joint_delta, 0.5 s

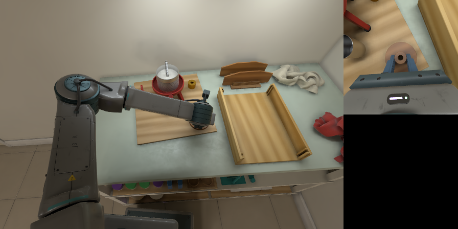R joints -26 87 -69 114 -52 -67 -91, 570 -206 818, 48 -8 -87, -16 -99 0, 31. Torso joints 584. Camera 151 -135 1470, 56 7 -83, 7 -100 -4

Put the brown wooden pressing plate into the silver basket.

R468437437512409494553469
